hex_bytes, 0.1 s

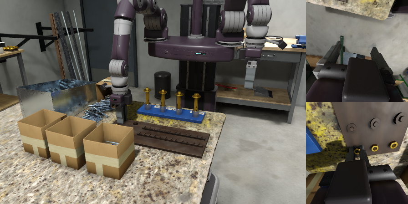R -139 487 957, 0 100 -1, -37 -1 -93, 19. L 346 294 874, 0 100 0, 37 0 93, 94. Base. Camera 509, -1 39 92, 100 2 0

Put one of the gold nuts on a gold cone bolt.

7FF8047B48077FE81CE3380080080080080080000A800800800
